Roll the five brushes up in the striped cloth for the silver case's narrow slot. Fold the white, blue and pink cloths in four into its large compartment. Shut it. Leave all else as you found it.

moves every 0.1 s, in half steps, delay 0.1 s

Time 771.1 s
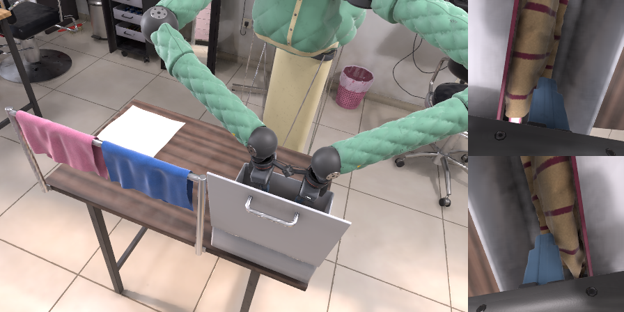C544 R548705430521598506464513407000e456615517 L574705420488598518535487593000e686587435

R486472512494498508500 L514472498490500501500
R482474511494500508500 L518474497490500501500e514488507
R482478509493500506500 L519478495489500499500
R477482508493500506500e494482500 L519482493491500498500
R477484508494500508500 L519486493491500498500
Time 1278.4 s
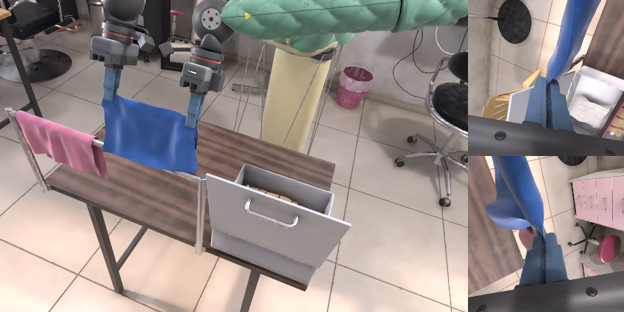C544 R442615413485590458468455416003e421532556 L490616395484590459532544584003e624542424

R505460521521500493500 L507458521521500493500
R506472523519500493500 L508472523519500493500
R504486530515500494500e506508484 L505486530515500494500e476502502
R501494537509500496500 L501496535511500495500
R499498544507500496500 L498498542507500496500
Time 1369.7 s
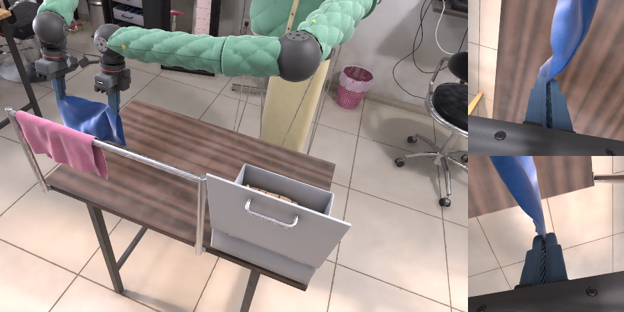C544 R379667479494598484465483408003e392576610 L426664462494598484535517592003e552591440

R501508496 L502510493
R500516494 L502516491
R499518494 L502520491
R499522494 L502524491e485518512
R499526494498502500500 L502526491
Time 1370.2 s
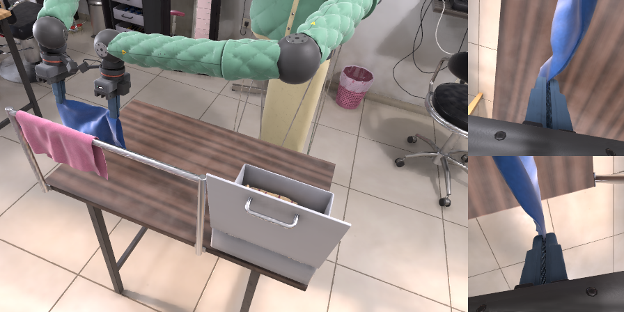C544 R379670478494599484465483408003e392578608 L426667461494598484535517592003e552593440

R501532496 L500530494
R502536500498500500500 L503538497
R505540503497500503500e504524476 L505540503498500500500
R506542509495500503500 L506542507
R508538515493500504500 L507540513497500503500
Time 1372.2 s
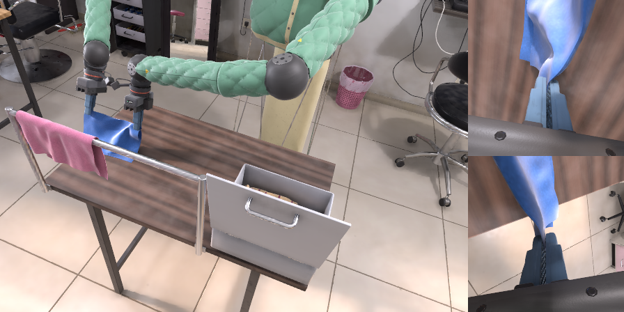C544 R388700503483588455469452418003e392592640 L436699486490596473534529590003e549608445

R518518537485500506500 L518520539496500501500
R517518535485500506500 L518520539496500501500
R517520535487500505500 L518522537496500501500
R515520535487500505500 L516524537497500503500
R515520533485498506500 L515522535
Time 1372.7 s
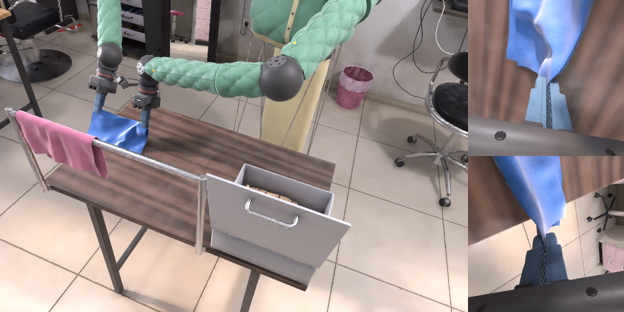C544 R392705513479580445471441425003e394598653 L440705496489595469533533589003e547612447

R514518531487500505500 L514520531498500500500
R515518527488500503500 L514520530e484516519
R513518526488500503500 L516520529
R510514524489500505500 L513516526
R512514522489500505500 L512514524
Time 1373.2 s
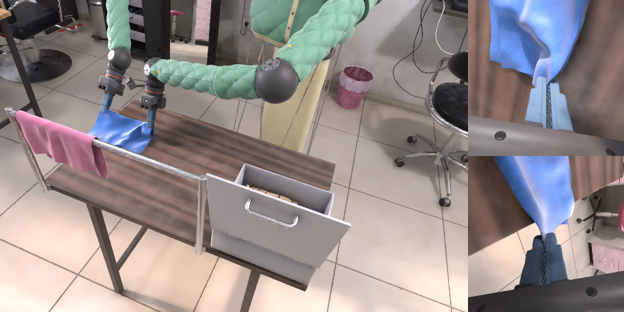C544 R395711520476573436474431432003e398604663 L443711504488594468533534588003e545616450

R511510518493500504500 L509510520
R509510518495500503500 L509510518
R506508515 L508510516
R507508513496500501500 L510508514
R507506511496500501500 L507506513
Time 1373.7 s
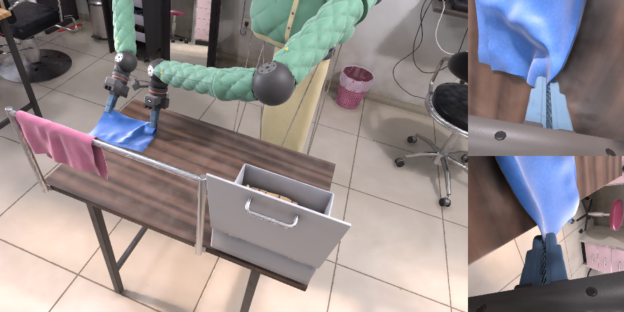C544 R397715525474568431476427436003e400608668 L445715510488594468533534588003e544620452

R506502509 L506502509
R505500505
L502498501
hold
hold
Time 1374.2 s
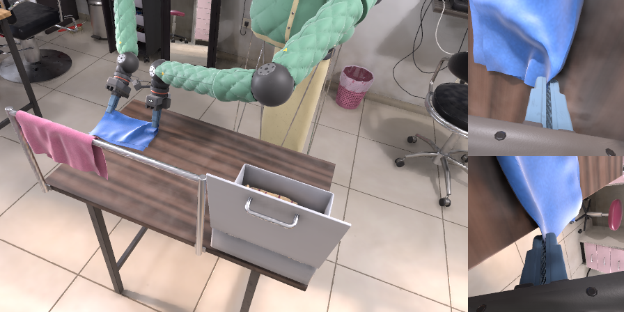C544 R397717527474567430476426438003e401609670 L445717511488594468533534588003e543621453

hold
hold
R502496500500500500531 L502496500500500500533
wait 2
R502496501
hold
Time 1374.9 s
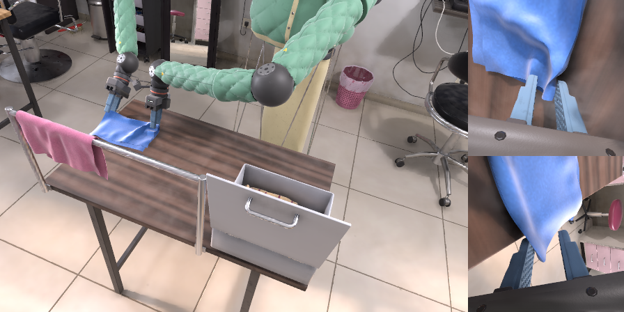C544 R397717527474567430476426438030e401609670 L445717511488594468533534588022e543621453

hold
hold
hold
R511484518 L505488505
R517470535502500500500 L506476509
R517460541504500499500 L507466511
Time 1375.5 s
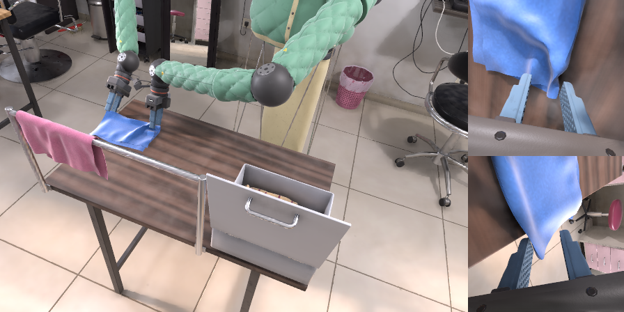C544 R398716528474567430476426438034e401608671 L445716512488594468533534588036e543621453

R515460533506500499500 L507462513e490484501
R508466523511500493500e495466503 L507462513e490482501
R501474510514500488500e489466488 L507464511e490486502
R497480503512500489500 L504470509
R499488502508500490500 L504478507
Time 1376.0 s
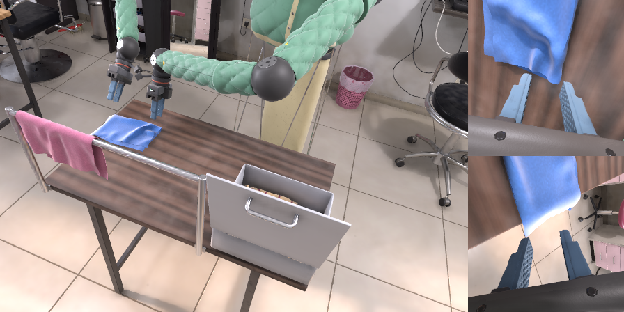C544 R400707536477573435473432432034e402599677 L447707515488594468533534588036e543616452

R500490502505500495500 L505486505
hold
R502496501
hold
hold
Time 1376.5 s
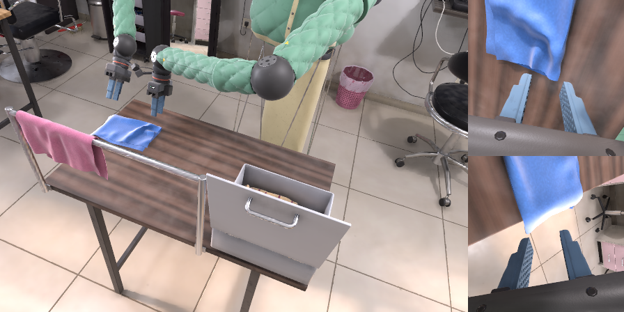C544 R399706536480576438470436430034e401596677 L447705516488594468533534588036e542615451

R504498499
R502496500501500498516 L506492499500500502500
R500494498502502493500 L515482494502496501500
R497494497504504491500 L524472488503492503500
R495494495507506488500 L529464484505490503500
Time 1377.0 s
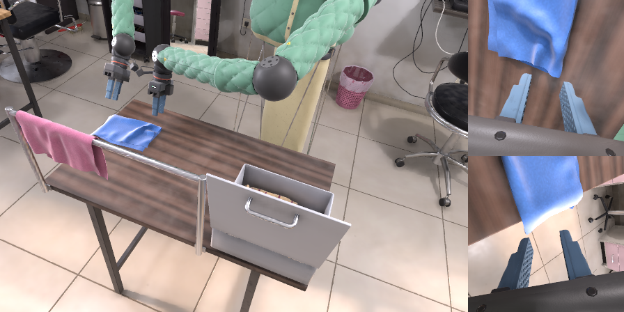C544 R399705536483578439467437429034e401596677 L449703515488594469531533589036e544614450

R492492494509506485500 L535458483507490504500
R492492494510506481500 L540454479507488504500
R492492492511506479500 L548452477507486504500e543482466
R487492491513508478500 L553448474507486504500
R487494491512510476500 L562448470507484504500
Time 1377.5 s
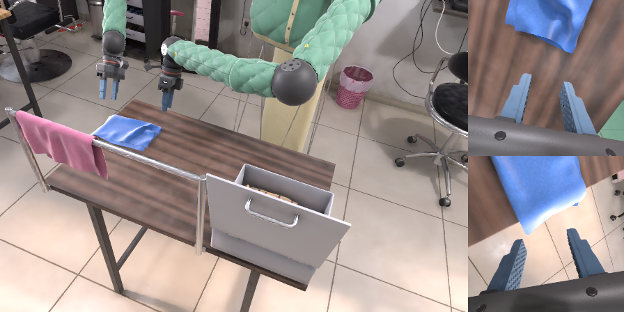C544 R396704534492585447453450427050e399593673 L459692509487596473520529594036e555611441

R488494493513510472500 L572450465507484504500
R488494493515510471500 L575452464507486504500
R487492489515510471500 L579454463507488502500e581480461
R489494490515510471500 L581454463507488502500e582478465
R490494492515512471500 L583458462505488503500e588478465
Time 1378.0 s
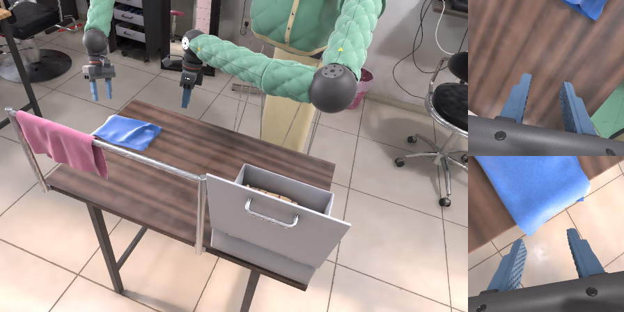C544 R391703531510591459437474427050e397591665 L478679500487597478506523597036e576606430

R490496492515512469500 L587462461505488503500
R488496493515512471500 L587460461507488502500
R490496494515512471500 L591462460507488502500
R492496494513514472500e490510451 L591466460505488503500
R490498494513516472500 L590466458505488503500e611478484
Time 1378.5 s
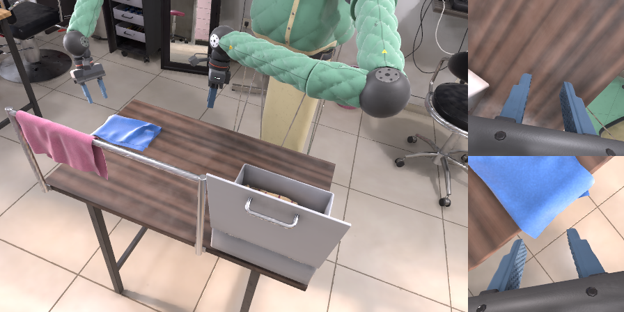C544 R388703529531590469426503433050e395593657 L501669490486597482495518598036e603601422

R488500493513518472500 L590468458507488502500e615474489
R486502493513518472500 L590468458507488502500
R488506495512516474500 L587476461507488502500
R488506495512516474500 L589474459504490501500
R488508495514518474500 L590476456504490501500
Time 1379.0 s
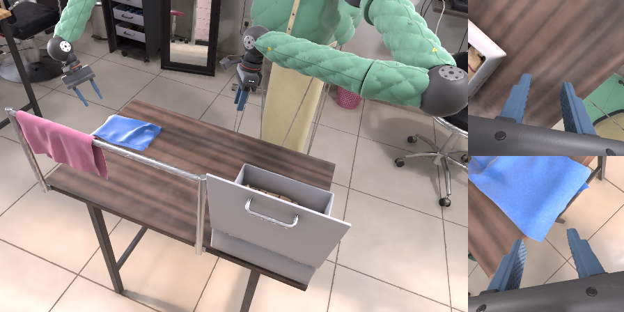C544 R384705527549583474420530447050e393596648 L524662479485598486484512598036e635595420

R490510494514518474500 L588476457502492501500e618474519
R490510494512518474500 L588476457502492501500
R490510494511518472500 L588476457502492501500
R491512496513518472500 L588478457504492501500
R494512493514516474500 L588478457504492501500
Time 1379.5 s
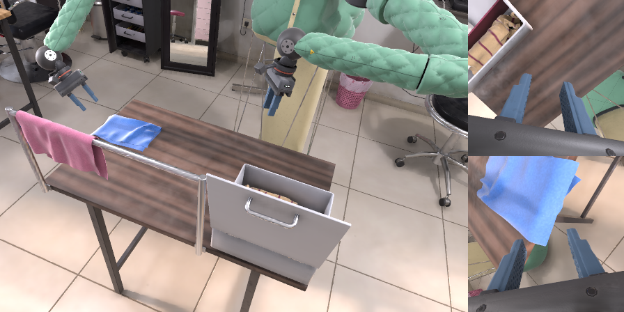C544 R381708525564572474424555466050e393602640 L547656467484598487476509597036e669590427

R496512493514516474500 L591478454504492501500
R498512490512516474500 L589480454502492501500
R498512492513518472500 L589482454502492501500
R502512491514516474500e512556460 L584484458502492501500
R502514493514514476500e516562465 L582484458504492501500
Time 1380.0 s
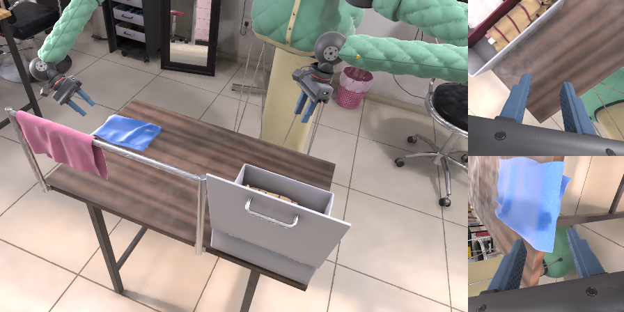C544 R380712523576558471437576485050e394610631 L570651455484598489469505595036e701585444

R504516493515512478500e518562464 L575486462502494501500
R504514493513510480500e518558464 L569488464502494501500
R507516494512510482500e519556468 L564490467502494501500
R505514495510510483500e519552470 L559492471502494501500
R505514495511508485500e519550470 L555492474502494501500
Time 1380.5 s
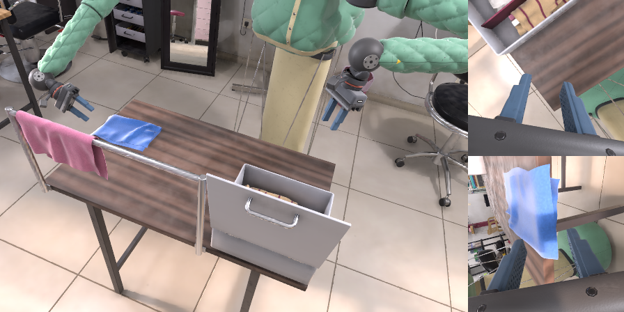C544 R380717521583547470451587501050e398624626 L589648446482598491464502593036e722581462

R505512495509508487500e515540471 L548494477
R505510497507506488500e516536473 L542494479502496500500
R503508497505506488500e516534473 L535494483
R505508497506504490500e516532473 L530494486500498500500
R502506500504504493500e513526478 L524496490500498500500
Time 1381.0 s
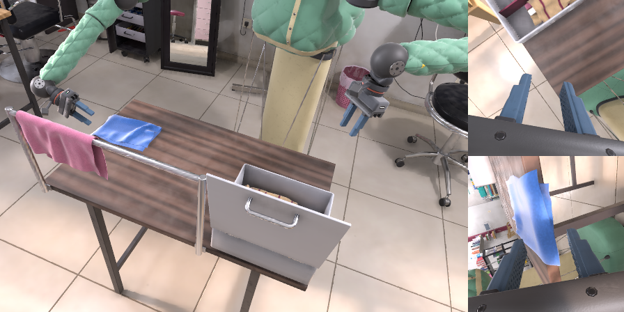C544 R381720520586539468462592510050e402633623 L599647440482598492461500592036e732580473

L517496494500498500500
R502500501501502498500
hold
hold
hold
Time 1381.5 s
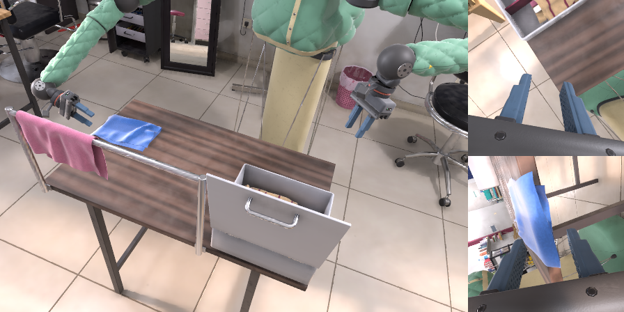C544 R382721519587537467465593513050e403636622 L603647438482598492460500592036e734579476

hold
hold
R499498502
L499496502
hold
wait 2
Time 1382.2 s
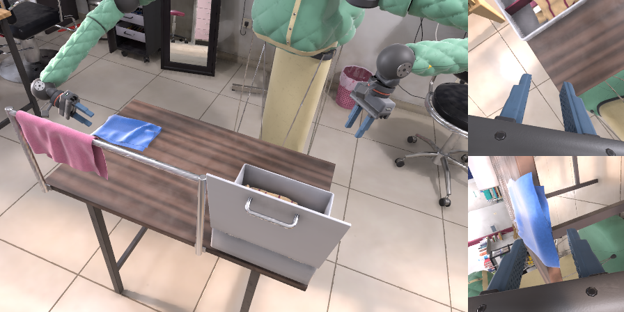C544 R381721519587537467465593513050e403636622 L602647438482598492460500592036e734579476

R504500501497500497505e512520481
R506504500496500491500e520534474
R512508499495500487500
R516508498494500485500e525544467
R523502492494500483500e527546470
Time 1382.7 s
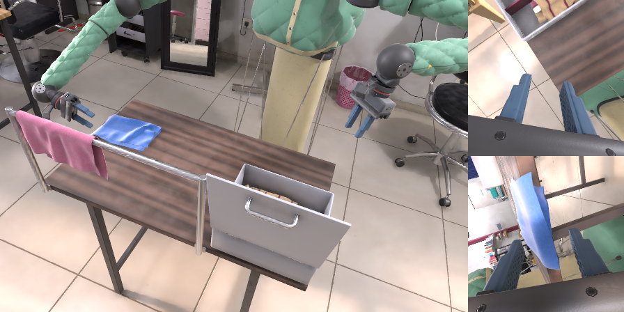C544 R382722519588533466469595511055e405640620 L602647438482598492460500591036e734579476

R529502493494500485500e527546477
R538500488495500489500e521536486
R546500486496500491500e519532493
R540498488e516528498
R529496491499500496500e515522492
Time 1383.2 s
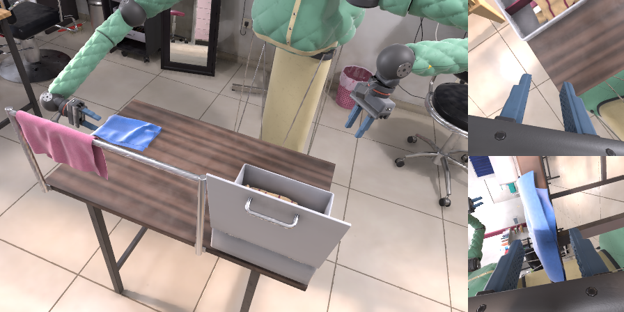C544 R391723516592519465482598506055e410649620 L602647438482598492460500592036e734579476

R516496496e509514487
hold
hold
hold
hold
R499494504500500500497
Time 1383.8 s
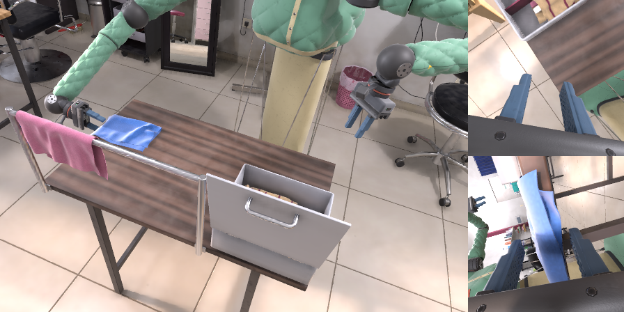C544 R395723514592517465484598506055e412652621 L602647438482598492460500592036e734579476

R495492505
R493490504
R493492504498500500497
hold
R499496504500500500497
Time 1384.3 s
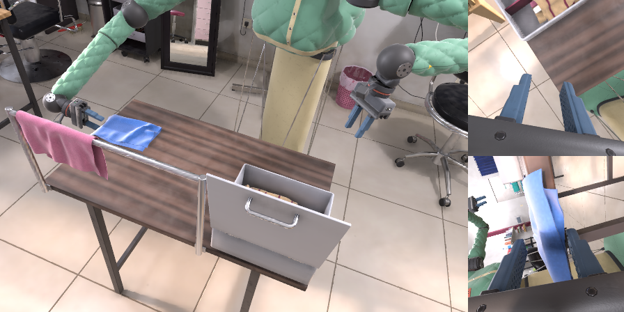C544 R393722515592517465484598506049e411651621 L602647438482598492460500592036e734579476

hold
R500496502500500500497
hold
R500498502500500500497
hold
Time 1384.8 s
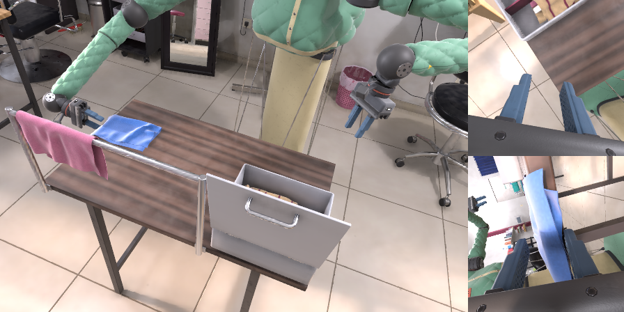C544 R393722515592517465484598506040e411651621 L602647438482598492460500592036e734579476

R500498502500500500497
hold
R502496501500500500497
hold
R501498504500500500497
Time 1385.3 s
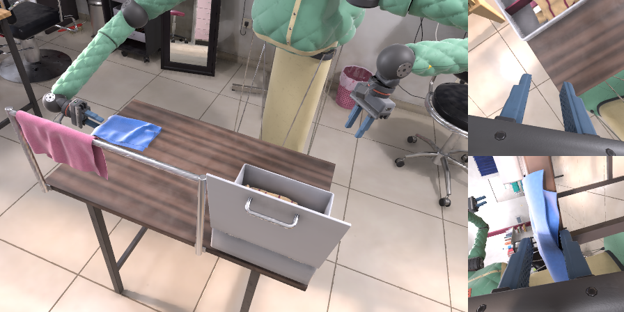C544 R393722515592517465484598506034e411651621 L602647438482598492460500592036e734579476

hold
R500498502500500500497
hold
R500496502498500500497
hold
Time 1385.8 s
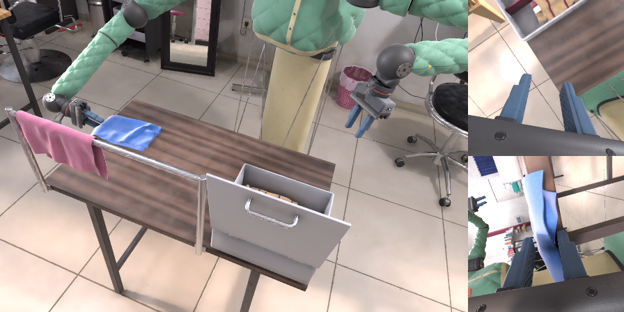C544 R393722515592517465484598506028e411651621 L602647438482598492460500592036e734579476

R500498502500500500497
hold
R500498502500500500497
hold
R500496502500500500497
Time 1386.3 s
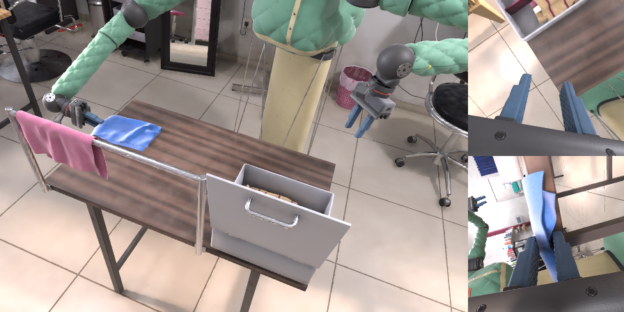C544 R393722515592517465484598506019e411651621 L602647438482598492460500592036e734579476

R500496502500500500536
hold
hold
hold
hold
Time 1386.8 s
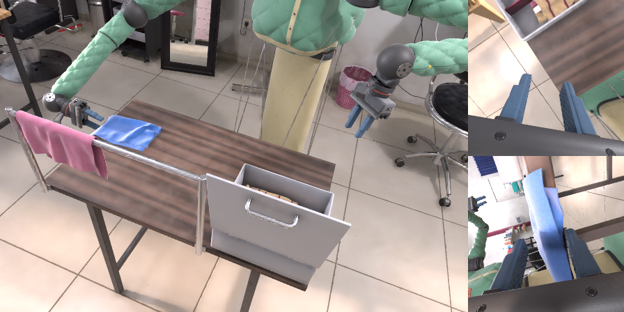C544 R393722515592518465484598506046e411651621 L602647438482598492460500592036e734579476

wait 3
R501506504
R501512504
R502510501
hold
hold
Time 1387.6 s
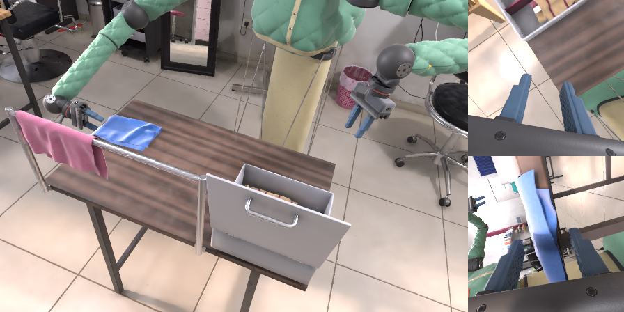C544 R393724515592517465484598506055e412652620 L602647438482598492460500592036e734579476

L501498504
R500496502500500500497
R500498498500500498500
R500500494498500499497
R501502489498500499497
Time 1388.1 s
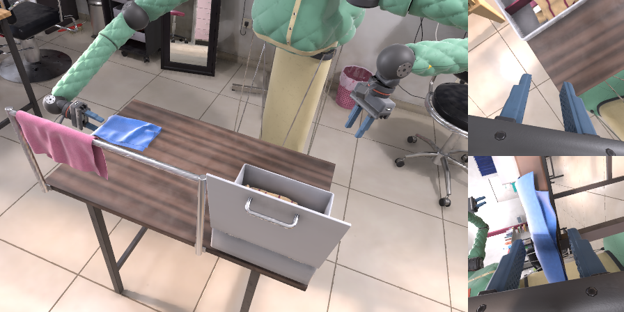C544 R393724514592517465484599506050e412652620 L603647439482598492460500591036e734579476

R501502487499500496500
R503500489499500496500
R504496493499500496500
R505492497
R506488499
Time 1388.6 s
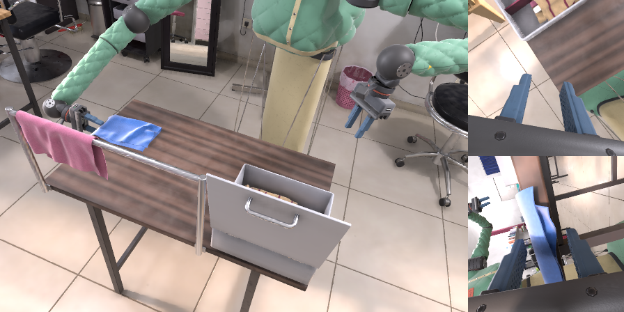C544 R394725511593514465487599505049e414654615 L602647438482598492460500592036e734579476

R504484501
R502484501
R500486502
R499486502
R499486502
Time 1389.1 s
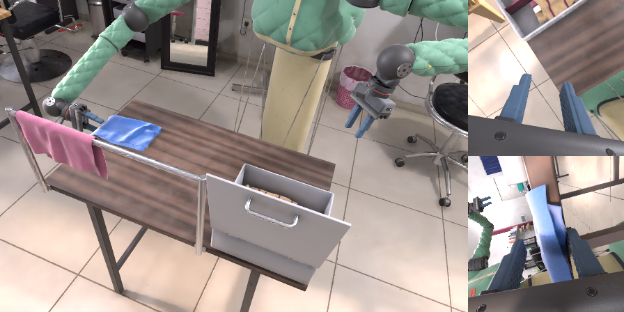C544 R395722511593514465487599505050e413653617 L602647438482598492460500591036e734579476

R499486502
hold
R499486502498500499497
hold
hold
